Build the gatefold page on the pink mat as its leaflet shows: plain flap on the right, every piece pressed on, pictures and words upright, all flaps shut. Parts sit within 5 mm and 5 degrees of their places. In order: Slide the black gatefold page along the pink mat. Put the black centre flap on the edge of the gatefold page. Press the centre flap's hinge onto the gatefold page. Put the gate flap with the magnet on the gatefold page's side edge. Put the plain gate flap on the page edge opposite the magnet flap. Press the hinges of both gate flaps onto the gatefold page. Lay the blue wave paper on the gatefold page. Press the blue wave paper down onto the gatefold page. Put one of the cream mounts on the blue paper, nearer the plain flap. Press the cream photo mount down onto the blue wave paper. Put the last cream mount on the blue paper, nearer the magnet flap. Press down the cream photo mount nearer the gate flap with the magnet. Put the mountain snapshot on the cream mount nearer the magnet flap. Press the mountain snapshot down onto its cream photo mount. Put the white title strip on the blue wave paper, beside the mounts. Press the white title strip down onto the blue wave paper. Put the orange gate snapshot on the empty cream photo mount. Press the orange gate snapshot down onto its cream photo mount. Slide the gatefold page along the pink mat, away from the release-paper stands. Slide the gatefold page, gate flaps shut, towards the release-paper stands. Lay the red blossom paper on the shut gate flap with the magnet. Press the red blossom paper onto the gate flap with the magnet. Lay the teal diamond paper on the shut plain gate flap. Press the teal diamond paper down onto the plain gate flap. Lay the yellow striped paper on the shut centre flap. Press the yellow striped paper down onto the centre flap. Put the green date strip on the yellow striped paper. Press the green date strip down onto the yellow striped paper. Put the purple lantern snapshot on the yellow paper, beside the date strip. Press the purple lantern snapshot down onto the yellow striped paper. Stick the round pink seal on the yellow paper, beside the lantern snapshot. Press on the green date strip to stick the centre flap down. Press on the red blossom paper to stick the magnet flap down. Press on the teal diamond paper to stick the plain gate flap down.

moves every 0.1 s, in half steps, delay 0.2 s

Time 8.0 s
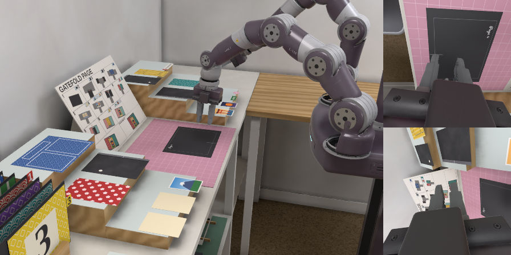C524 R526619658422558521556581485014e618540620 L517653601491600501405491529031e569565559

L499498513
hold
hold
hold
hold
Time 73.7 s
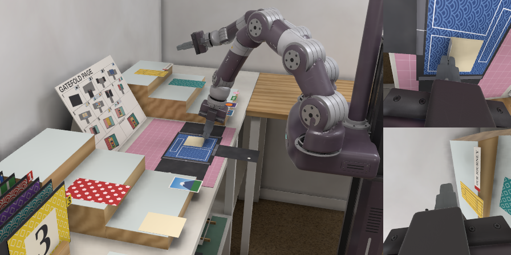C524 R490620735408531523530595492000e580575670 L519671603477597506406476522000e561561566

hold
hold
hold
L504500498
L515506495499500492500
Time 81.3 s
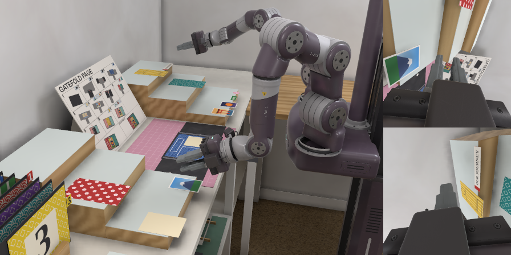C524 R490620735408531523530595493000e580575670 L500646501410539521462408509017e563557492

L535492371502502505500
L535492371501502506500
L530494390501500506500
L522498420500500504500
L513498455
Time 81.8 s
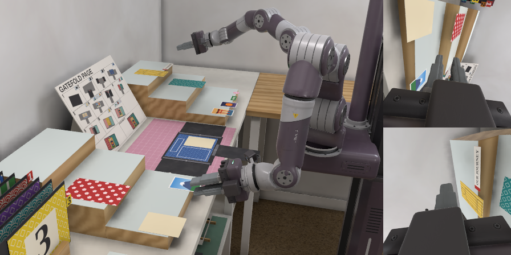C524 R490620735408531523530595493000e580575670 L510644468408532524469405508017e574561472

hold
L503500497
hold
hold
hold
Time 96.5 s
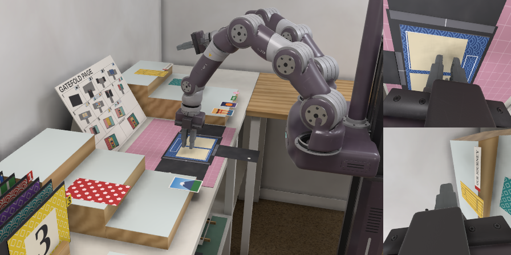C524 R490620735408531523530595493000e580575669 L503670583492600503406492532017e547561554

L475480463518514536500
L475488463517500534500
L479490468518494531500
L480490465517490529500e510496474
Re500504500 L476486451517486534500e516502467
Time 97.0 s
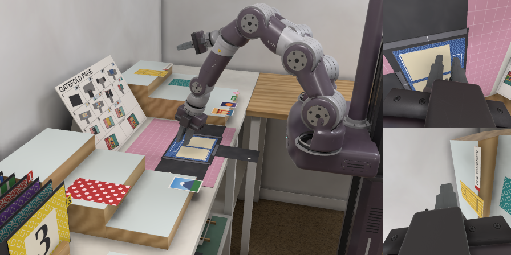C524 R490620735408531523530595493000e580575670 L497664575468593517419463545017e551553545

Re498500501 L470476432519482544500e519504459
L471464414520478550500
L474456402518476551500
L485452393515474550500
L502454390513476545500
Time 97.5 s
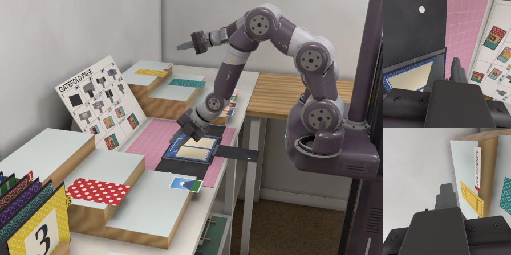C524 R490620735408531523530595493000e580575670 L491658559434571525434430525017e555553534

L529460391510482537500
L559472395506490528500
L580482404503498521500
L589486408502500514500
L591488409504502514500
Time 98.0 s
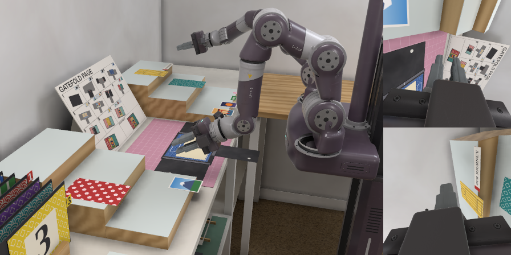C524 R490620735408531523530595493000e580575670 L498648533412543520458410509017e558555518

L590490412504504514500
L578490424503502512500
L560492443501502508500
L536496467502502504500
L515500485
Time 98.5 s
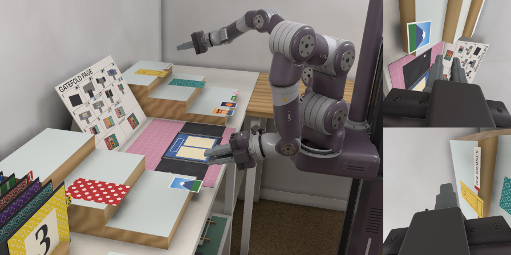C524 R490620735408531523530595493000e580575670 L520644512408532522469405508017e570558491

L504502494500500500500
hold
hold
L498518501501500502515
L493540503
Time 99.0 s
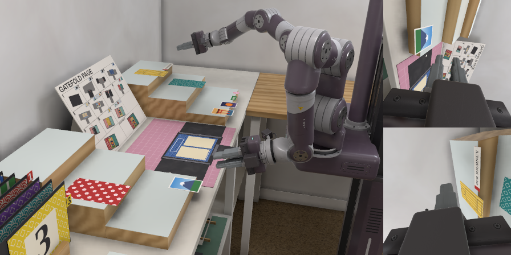C524 R490620735408531523530595493000e580575670 L524644509408531523470405507017e572558488

Re500498500 L485568506501498502500e454582485
L480586509500498504500
L471582513
L466562513
L466534513500498500500
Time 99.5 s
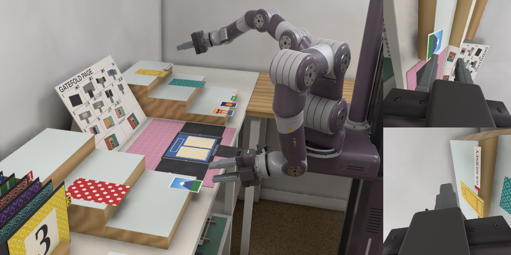C524 R490620735408531523530595493000e580575670 L519660511407528523473404507032e560579486

L469512509
L478502505
L487498501
L495498498
hold
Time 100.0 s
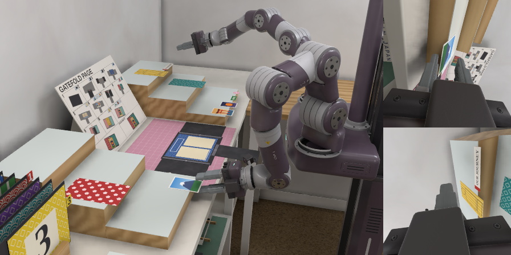C524 R490620735408531523530595492000e580575670 L511666514406528522473404506032e552584492

hold
hold
L502500499500500500468
hold
hold
hold
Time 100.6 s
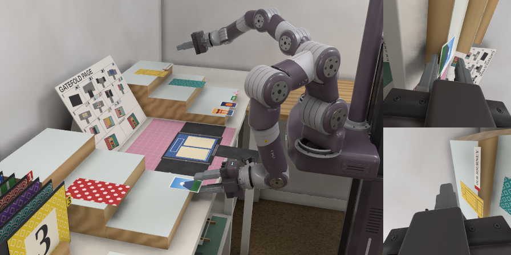C524 R490620735408531523530595493000e580575670 L511666514407528522473404507015e552583492

L500494500
L499490498
L496482500
L492470501
L491456504
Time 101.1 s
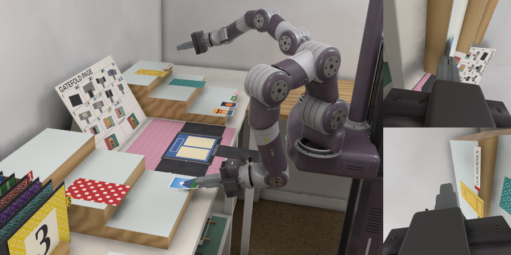C524 R490620735408531523530595493000e580575670 L510665514407528522473404507000e552581493

L495444504
L501438513500500500500
L505442526500500496500
L486454548498500490500
L452468569495498483500
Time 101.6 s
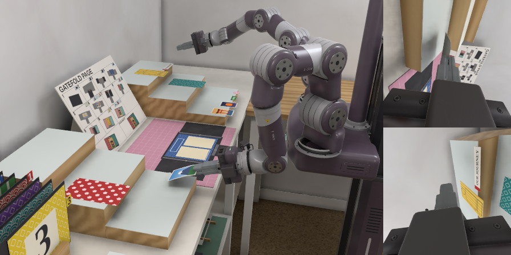C524 R490620735408531523530595493000e580575670 L509652516407529522472404507000e557566501

L427478587495498478500
L422482591496496476500
L437490600493502470500
L466504611491514465500
L495516618489524461500
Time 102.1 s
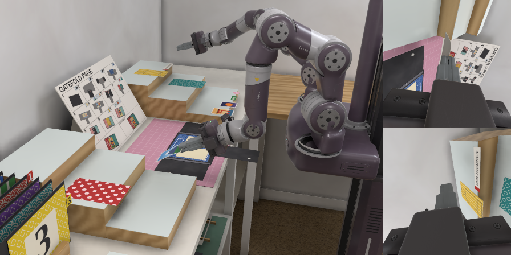C524 R490620735408531523530595492000e580575670 L494646536413546518455411510000e560551525

L519524623487530455500
L534526616483532451500
L542522606477532449500
Re498504501 L543514593476528451500e482490547
L540504570477522458500
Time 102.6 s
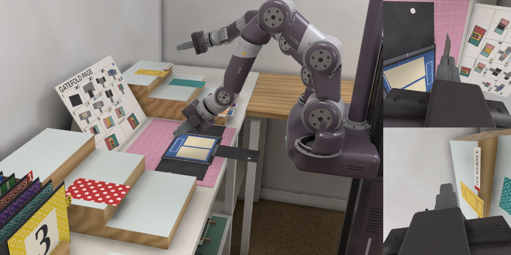C524 R490620735408531523530595492000e580575670 L495651567442577526430436532000e562547538

L537500558477516462500
L528500544482504469500
L517502528487488475500
L500506509493472484500
L488510497497458493500
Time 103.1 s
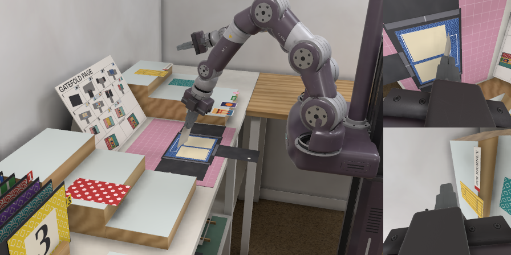C524 R490620736408531523530595492000e580575670 L504652584475596515418471549000e559548547

L486510493500460500500
L490508493501470502500
L494502496501484502500
L498500496
hold
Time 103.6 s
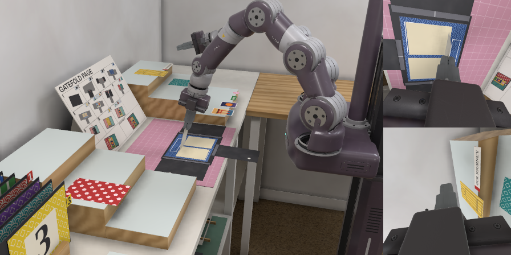C524 R490620735408531523530595493000e580575670 L501654584477597506406476523000e556551550

hold
L503514497
L509528496
L525532491
L540528487
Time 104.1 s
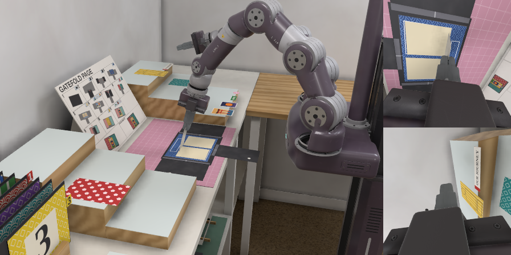C524 R490620735408531523530595493000e580575670 L502656584476597506406476523000e555552551

L542530486
L535528489
L523524492
L515520495
L509512496
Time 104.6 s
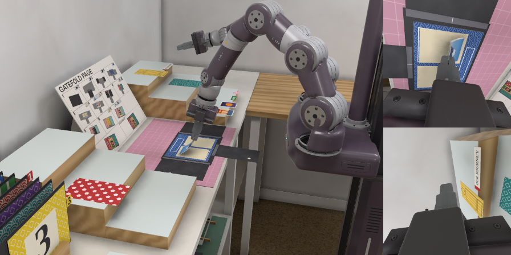C524 R490620735408531523530595493000e580575670 L510664582476597506406475523000e557553552

hold
L503498497
hold
hold
L503504497
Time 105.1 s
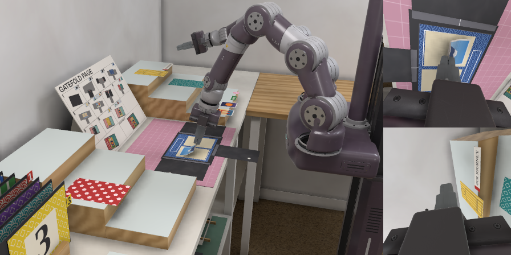C524 R490620735408531523530595493000e580575670 L511667582476597506406476523000e557554553

L507510497
L509516496
L509518496
L505518498
L504514498
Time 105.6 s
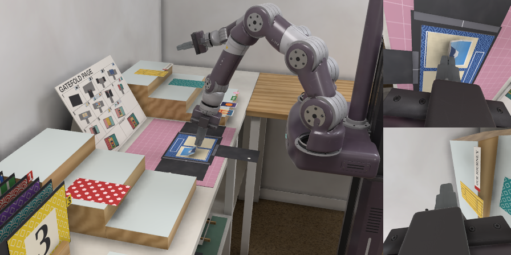C524 R490620735408531523530595492000e580575670 L512669581476597506406476523000e556556554

L501506497
L501502497500500500500
hold
hold
hold
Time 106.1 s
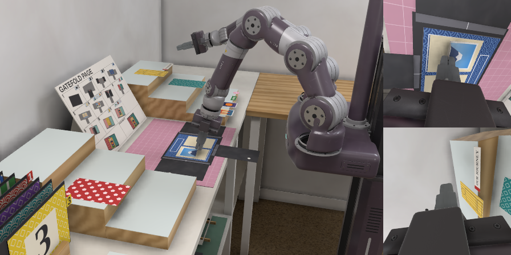C524 R490620735408531523530595493000e580575670 L513672581477597506406476523000e555557554

hold
L503496497500500500517
hold
L502498499
hold
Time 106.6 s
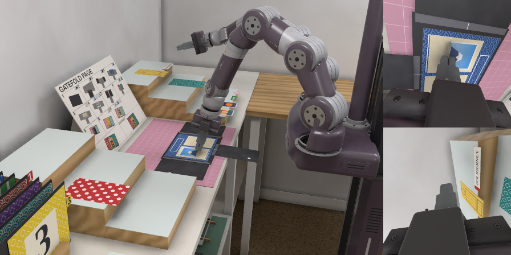C524 R490620735408531523530595492000e580575670 L513672581477597506406476523018e555557554

L503500497499500498500
L515504494497500488500
L523510492496500480500
L524514494495500474500
L519516494495500474500
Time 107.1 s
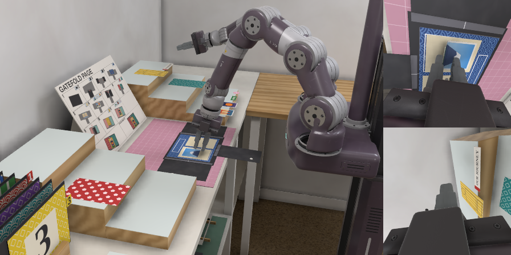C524 R490620735408531523530595493000e580575670 L515673581482598504404481523017e554557555

L512516497495500478500
L505516498498500486500
L502512499499500494500
L501510497
L499508498
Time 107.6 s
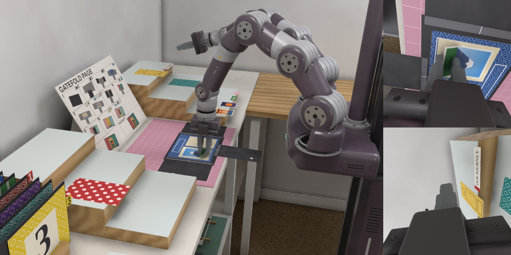C524 R490620735408531523530595492000e580575670 L518677580500600500403500523019e549562556

hold
hold
L501502497500500500500
R501502497501500502528 L501504497499500498500
R500520496502500504500 L501506497499500492500
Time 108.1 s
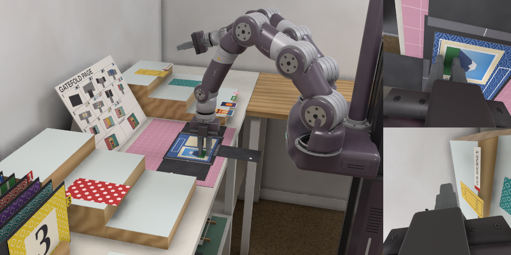C524 R490620735408531523530595493000e580575670 L518677580500600500403500523017e549562557

R499544494501500508500 L501508497497500488500
R495574493505500515500
R489592494506500519500
R479586496505500515500
R470560500503500512500 L501504497
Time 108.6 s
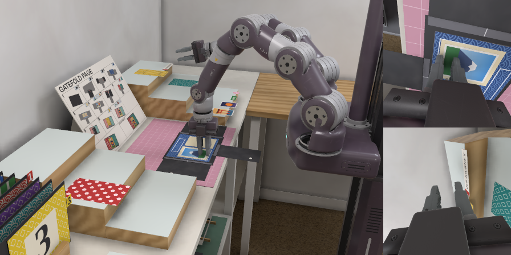C524 R489634735405521523521598495028e578586673 L518677580505600499403505523017e547564557

R467528504 L501494497
R469510505 L493486499
R477496503501500502500 L474486505
R488494499 L454490509
R496494500 L444496512
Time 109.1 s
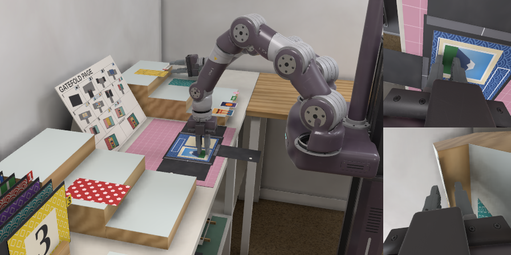C524 R481643736404516523516599496028e573601674 L515676581506600499403506523017e547563556

L450502511
L472506506
R503496497 L494510501
L501514497
L501512497
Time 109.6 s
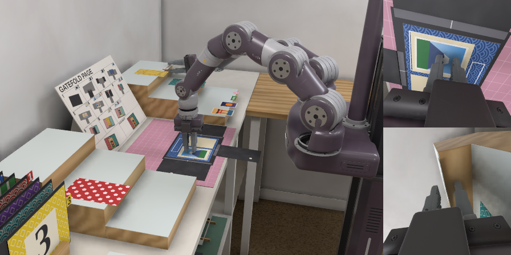C524 R480643736404516523515599496028e573601674 L505677583506600498403506523017e542569557

L501510497
hold
hold
L501510497501500502500
L501510497504500514500
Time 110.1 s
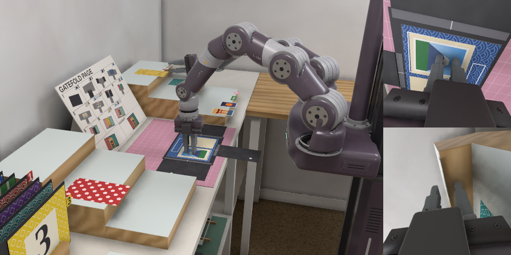C524 R480643736404516523515599496028e573602674 L505677583505600499403505523017e542569557

L501510497504500520500
L503508497504500514500
L503502497
L503484497
L503466497500502500500
